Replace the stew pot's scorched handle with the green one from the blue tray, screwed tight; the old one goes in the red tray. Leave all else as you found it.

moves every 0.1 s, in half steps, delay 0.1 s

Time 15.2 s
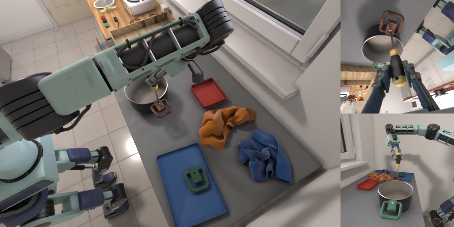C559 R479604351444578528456501410032e442555288

R500504502
hold
R500494500
R500486500
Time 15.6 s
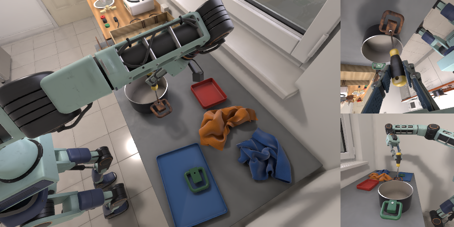C559 R479604351443578527457500410032e442555289

R499472496498502500500
R492460488493502496500
R487462477481506492500
R477478462468510485500
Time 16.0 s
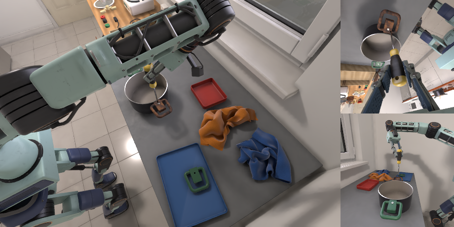C559 R477597348446581523454496411032e439549289

R480494451463512482500
R487502444463512480500
R500508443465512480500
R511512437469512481500
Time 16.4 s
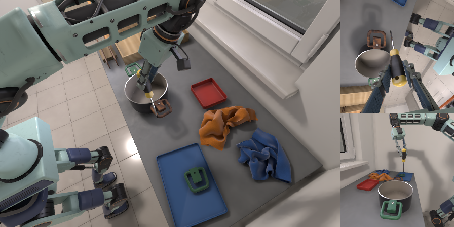C559 R474597337460592504444480419032e429536286

R520518437471512482500
R523522437471512482500
R522524435472512480500
R519526430474510478500
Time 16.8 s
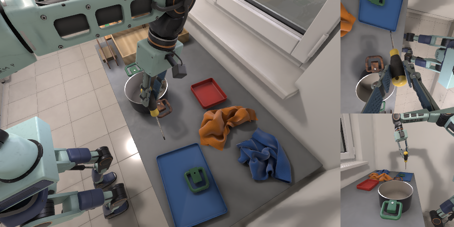C559 R479602323473596487434472430032e424530285

R518528426474510478500
R520528425476512479500
R520530425476512479500e480484488
R519532422476512479500
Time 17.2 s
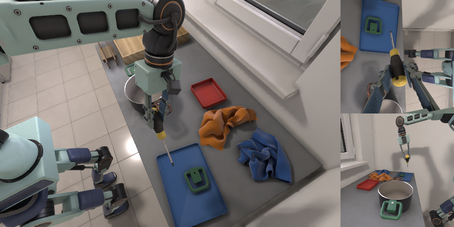C559 R483609306487595471424472442032e418526283

R519542420474512476500
R516554424473512472500
R514572435472512469500
R510590451472512468500
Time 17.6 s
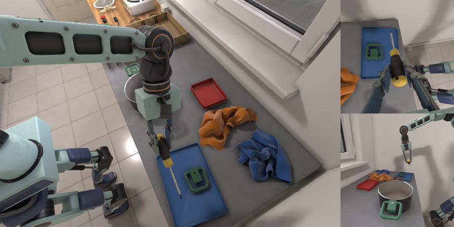C559 R487621289502588453413478455032e416524283

R511600476474512468500
R505604497478510469500e545538538
R500606508480508471500e554550544
R502602511483508474500
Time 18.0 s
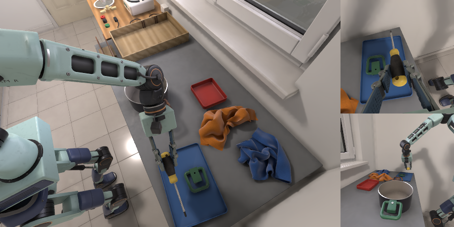C559 R488643286516576437406491466032e425531291

R502592511486506479500
R500570508492502488500
R497544503497500493500
R500516500500500498500
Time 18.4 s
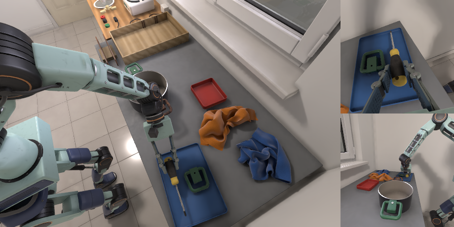C559 R489659288522569431405500469032e433542299

hold
hold
hold
R498516500498500500500
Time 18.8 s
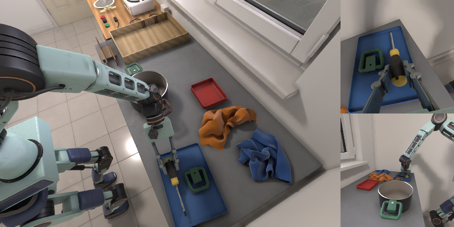C559 R489659288522570432405500469032e433542299

R500528500498502498500
R502524500
R500512500
R500504500
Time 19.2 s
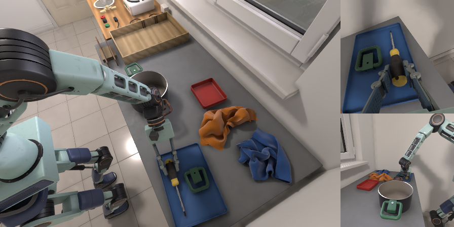C559 R489664288522569431405500470032e435545300

hold
hold
R498502500500500500513
hold
hold
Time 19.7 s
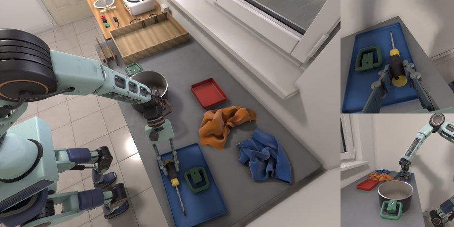C559 R489664288522569431405500470036e435545301

hold
R502484500
R502460500
R500430500e471458482
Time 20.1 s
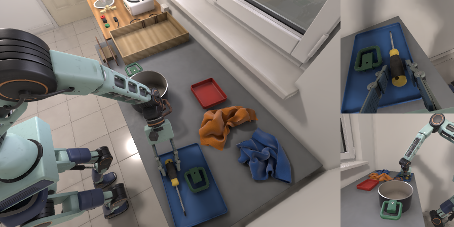C559 R489662288522569431405500470045e433543300

R500408500
R499398506506508493472
R496404518512524480500
R496426530522544466500
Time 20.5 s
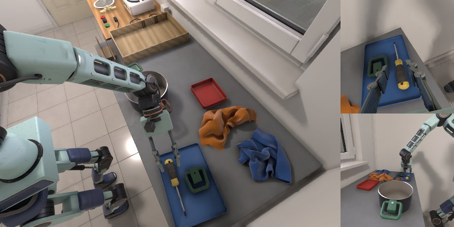C559 R488642289522570432404506474039e423530296

R493460542530560453500
R492484547534570448500
R492496549534574448500e488492508
R492500549535576450500e491494506
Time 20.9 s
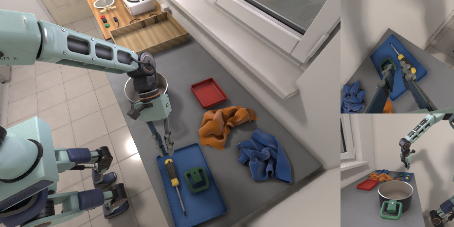C559 R487633298519578440412540524017e418526298

R492500549535576452500e488492508
R490498549532578456500e490492510
R490500549531582458500
R492502547531582462500
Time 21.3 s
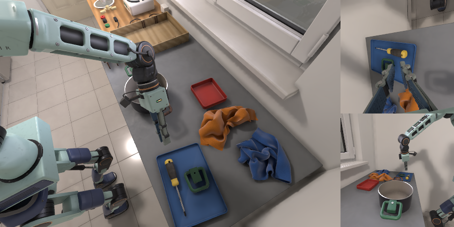C559 R485633309516585450459551576017e415524301

R492500547530584463500
R492500549530586465500
R492498549529588467500
R490500549529588471500
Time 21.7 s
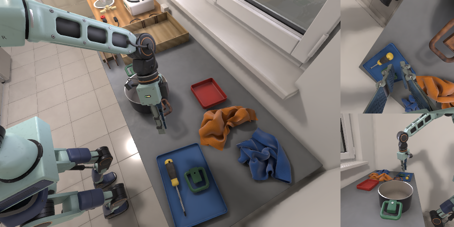C559 R483633320512592462528534590017e413523304

R489500551528590473500e494498507
R492500549525590477500
R492500547525590481500
R492500549524592485500
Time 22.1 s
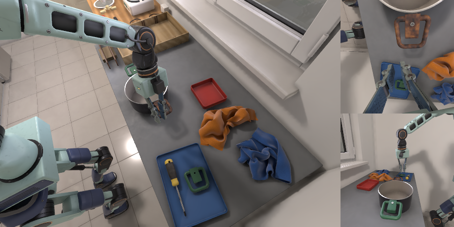C559 R481633331508596474584508554017e412523306

R490498549523594487500
R490498549521594488500
R492498549520594492500
R492500549519594496500e500502508
